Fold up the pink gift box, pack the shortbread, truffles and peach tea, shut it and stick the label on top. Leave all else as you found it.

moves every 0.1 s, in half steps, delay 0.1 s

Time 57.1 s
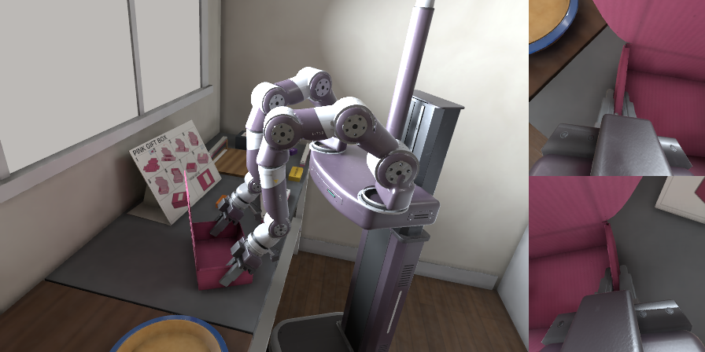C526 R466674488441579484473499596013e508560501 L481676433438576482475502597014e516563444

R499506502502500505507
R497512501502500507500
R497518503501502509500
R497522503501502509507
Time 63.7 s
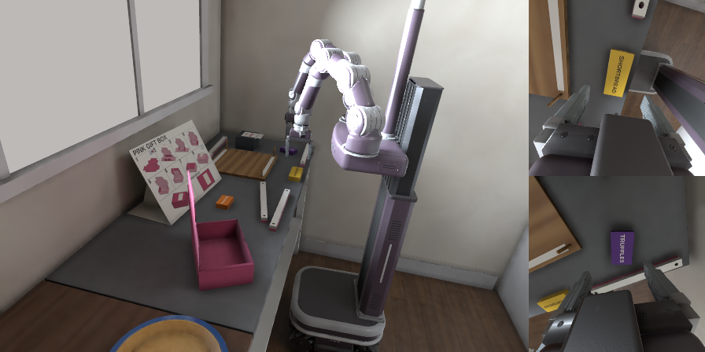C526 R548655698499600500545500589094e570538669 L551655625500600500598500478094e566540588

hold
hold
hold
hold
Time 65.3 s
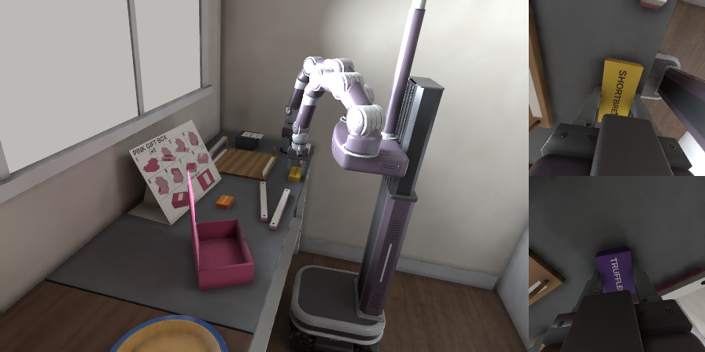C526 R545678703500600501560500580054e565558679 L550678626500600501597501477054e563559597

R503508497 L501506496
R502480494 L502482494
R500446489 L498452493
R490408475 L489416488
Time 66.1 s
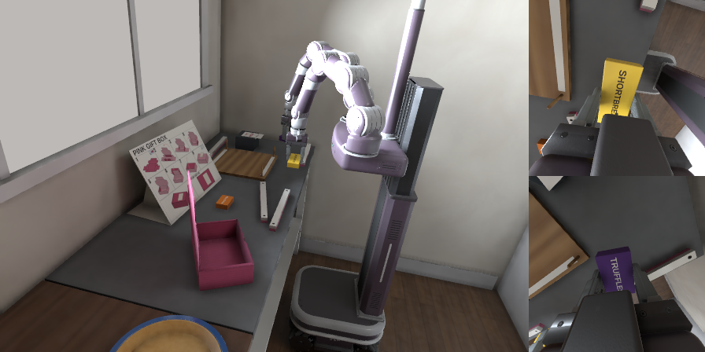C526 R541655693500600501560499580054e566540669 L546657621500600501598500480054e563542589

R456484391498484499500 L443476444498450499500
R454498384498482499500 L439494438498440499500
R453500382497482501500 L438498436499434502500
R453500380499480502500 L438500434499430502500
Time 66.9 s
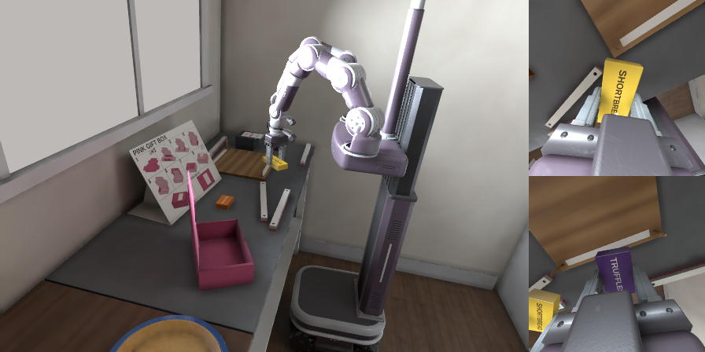C526 R521652646500600501538499593054e554534639 L520653597501600501578499562054e548536573

R451500381497482501500 L435500437497430501500
R452500383497482501500 L439500438499434502500
R456500389497482501500 L442500441499440502500
R464500405499484502500 L451500451499450502500
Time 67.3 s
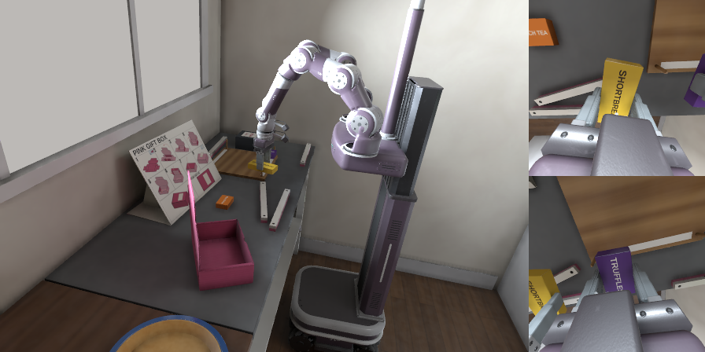C526 R511653622500600501526499597054e549537624 L507653584500600501540499592054e540537565

R471500426499488502500 L465498462499462502500
R485498459 L481498481499480502500
R497498484498498499500 L496498494
hold
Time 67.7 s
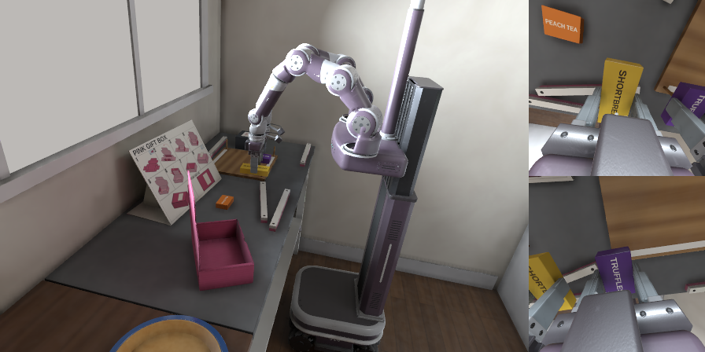C526 R506653609500600501519499598054e547540615 L500654577500600501519499598054e536539559

R502498501
hold
B502505504
B506514512
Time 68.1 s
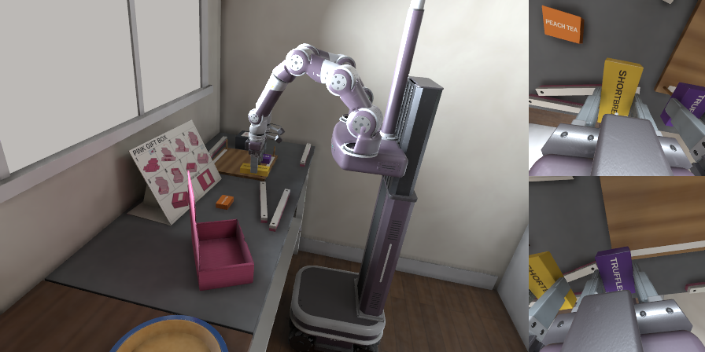C526 R506653609500600500519500598054e547540615 L500653577500600500519500598054e536539559

B510525520
L497500490 B513535528
B516544536
B519552542
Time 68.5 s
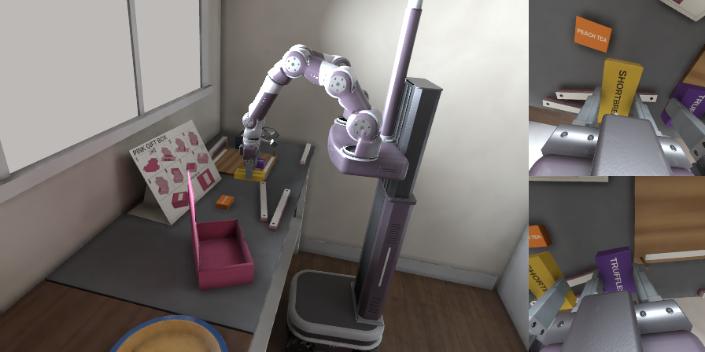C526 R497653592500600500512500599054e539540602 L494654559500600500512500599054e531539547

B521557546
B522562550
B523565553
B523565553
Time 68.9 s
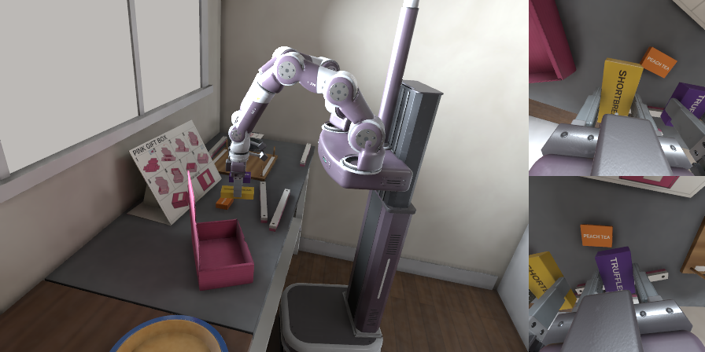C526 R483653552500600500498500600054e524540570 L484654519500600500498500600054e524539513

B523564552
B522561550
B520556545
B518550541
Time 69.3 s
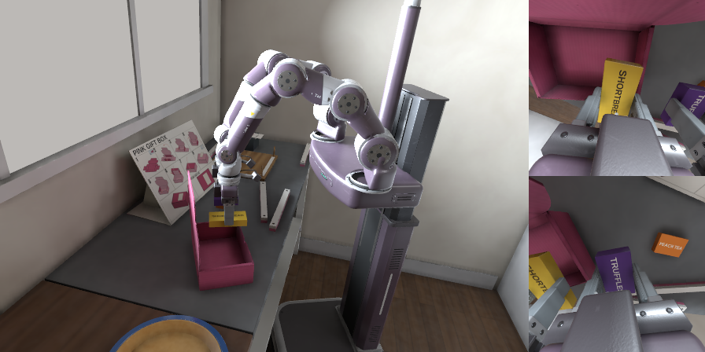C526 R474653507500600501483499599054e512540531 L480654475500600501483499599054e520539475

B516542535
B512532527
B509523518
B505513510
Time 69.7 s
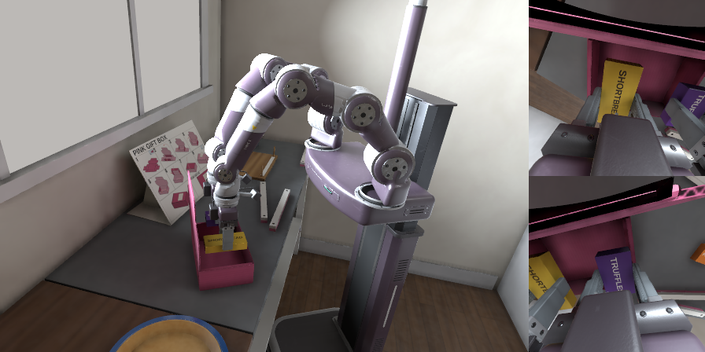C526 R473653478500600501474499597054e507540504 L482654447500600501474499597054e521538449

hold
hold
hold
hold
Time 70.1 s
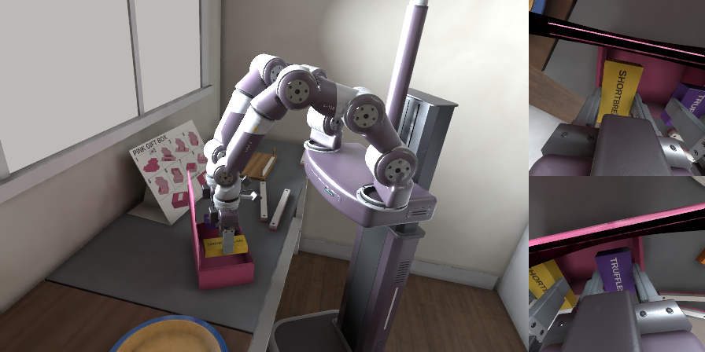C526 R473653476500600500473500596054e507540499 L482653445499600500473500596054e522539444

hold
R501538492500498500500 L495538507
R502578488 L492578516
R503600492 L493598514
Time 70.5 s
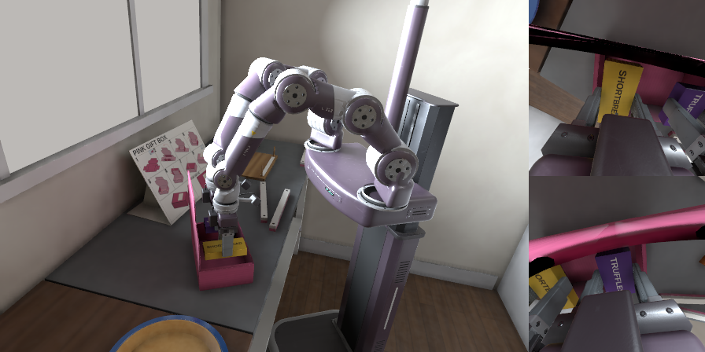C526 R473658475500600501472499596054e506542498 L482659446500600500473500596054e520541445

R501596498 L498596506500500500500
R502576501 L501576503
R504552501499498502510 L504552501499500502507
R506526502499498502507 L504526501
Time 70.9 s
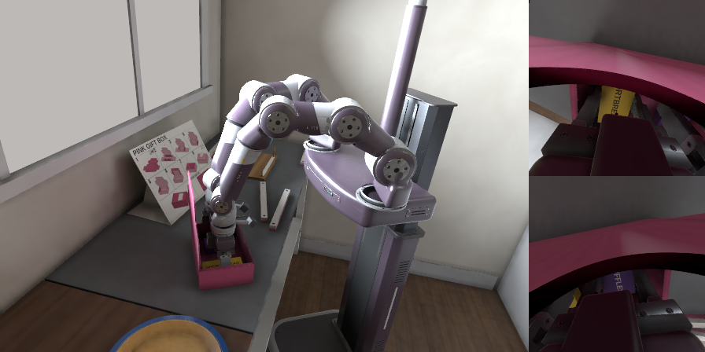C526 R472677474500600500472500596054e501558494 L480677447500600500473500596054e513557446

hold
hold
hold
hold
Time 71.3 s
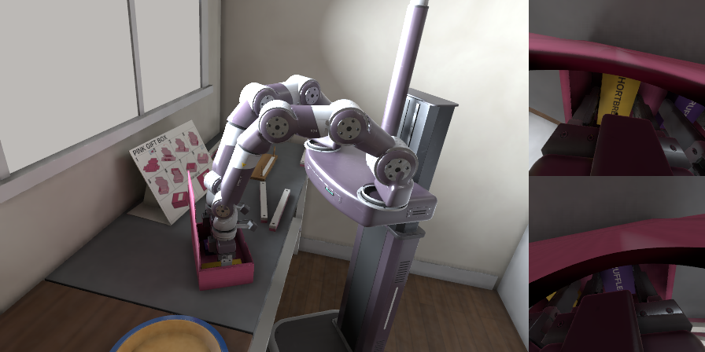C526 R472677474500600500472500596060e500560493 L481679447500600500473500596061e513560446

R500496500 L502490501
R502452501 L502450501
R504410501 L504408501
R504388506500502500500 L507384498502496501500
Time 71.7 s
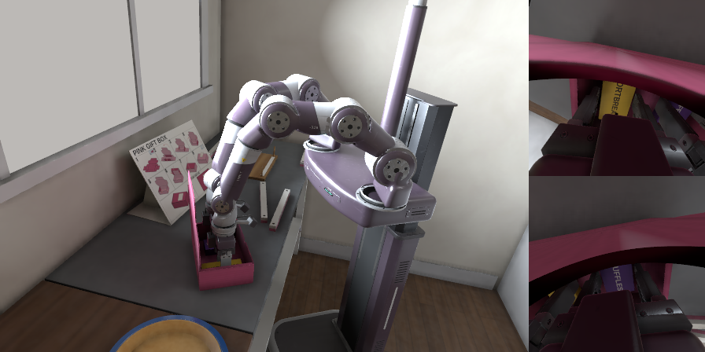C526 R472673474500600500471500596061e501558494 L480673447500600500473500596061e514557446

R507388517500504500500 L514382490504490499500
R505422553501512498500 L523406464511470498500
R502460590501518498506 L531430437518448496496
R499488616501524498500 L533446418525432496500
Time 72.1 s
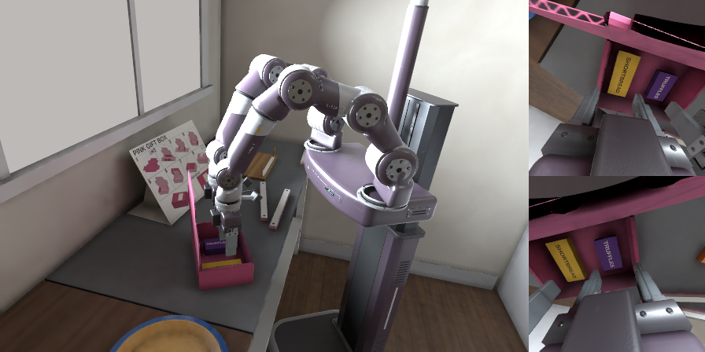C526 R473654481500600500477500597061e506540500 L484652442499600506459495591059e522538442

R496498626502526501507 L536450411527426497496
R497500630502528501500 L536452411527424497500
R498500631502528501506 L529452417527426497496
R498500633503528499500 L499452442527426497500
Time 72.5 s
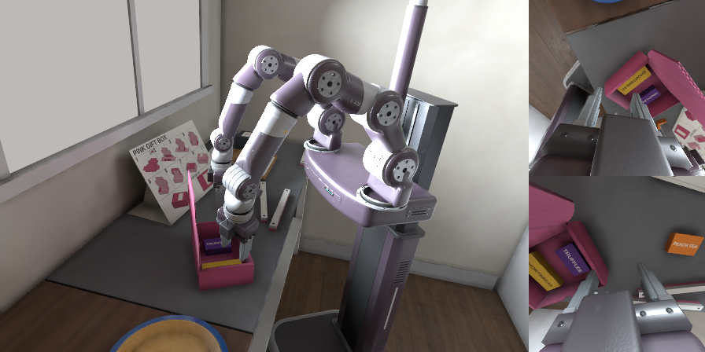C526 R472654507500600499496501600078e504536515 L491641423493597523419481555049e532530426

R496500632503528499506 L461454472527426497500
R497502630502528501500 L429458503527428497500
R496504626502526501510 L414460521524430498507
R499502606502522501500 L420464523522440499500
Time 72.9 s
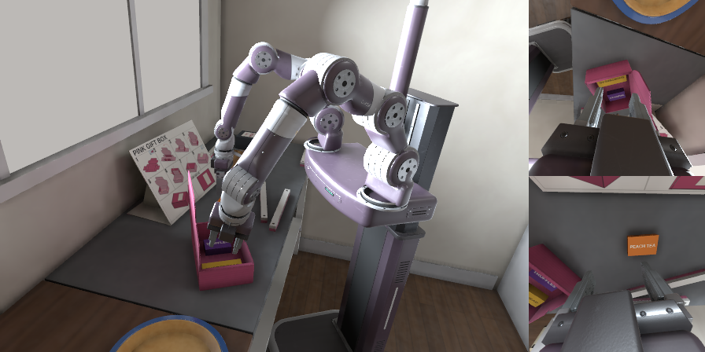C526 R471654534500600499515501599094e502535533 L481632419480591535403478503049e535528418

R501500583502516501500 L439472517517454500500
R500498547502510501500 L467484510510474501500
L490492503
hold
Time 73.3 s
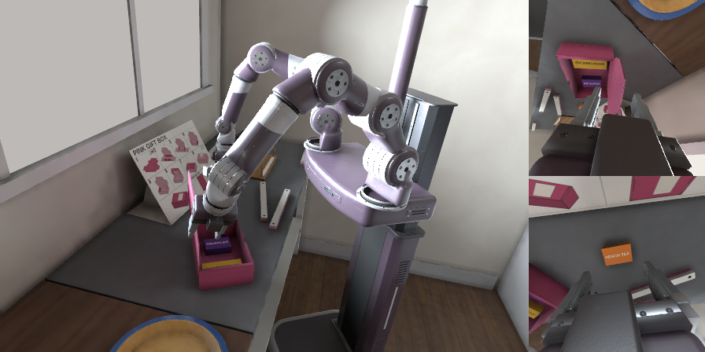C526 R470655548500600499525501597094e502536544 L470628422470588537406480473056e533529420

hold
L502500501500500500500
hold
hold
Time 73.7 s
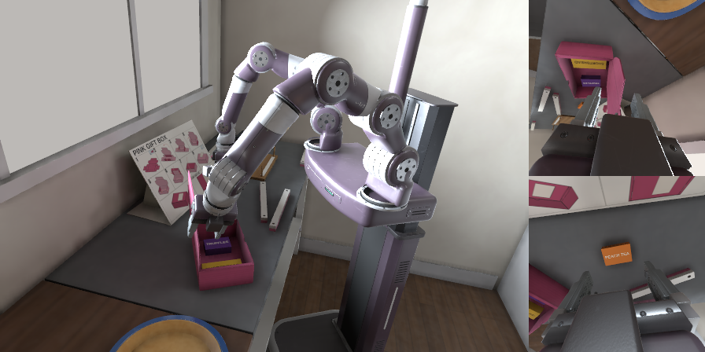C526 R471655548500600500525500597094e502536544 L470628422470588538406479473056e533529420

hold
R504536499 L503498499
R504574499
R504594499
R503590499500500500500
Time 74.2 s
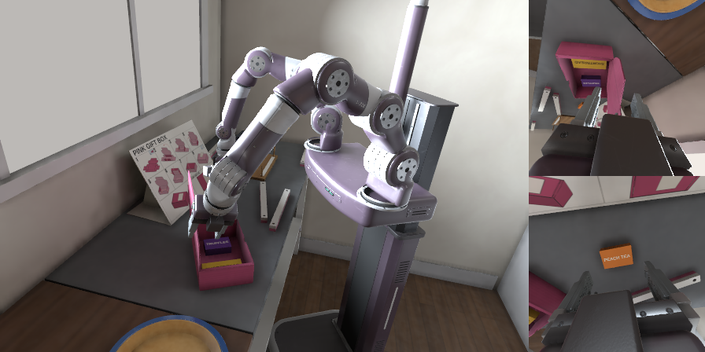C526 R471662548500600500525500597094e498542544 L470627422470588537406479473056e533529420

R504574499
R503552499499500502477
R502526501
R502508501
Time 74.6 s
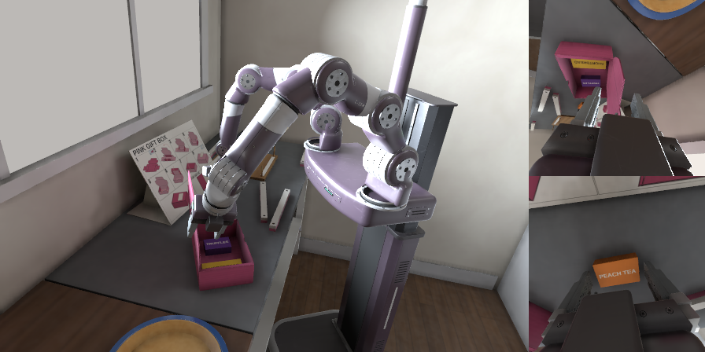C526 R471678548501600500525500597086e492555545 L470628422470588537406479473056e533529420

hold
R503496499
R503470497
R501436492
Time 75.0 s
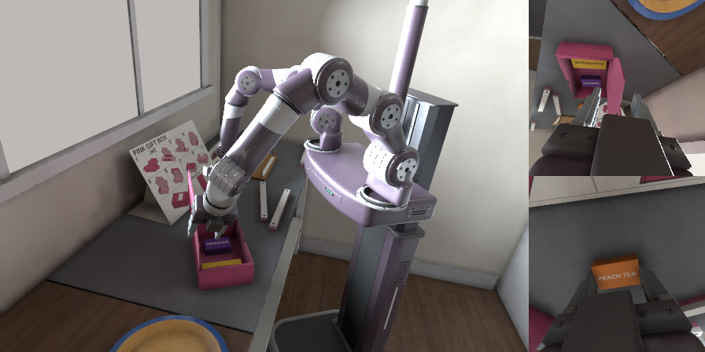C526 R471679548500600500525500597073e492556545 L470628422470588537406479473056e533529420

R502408477
R505394457
R506408434501508498500 L503498499
R506434415501520498500
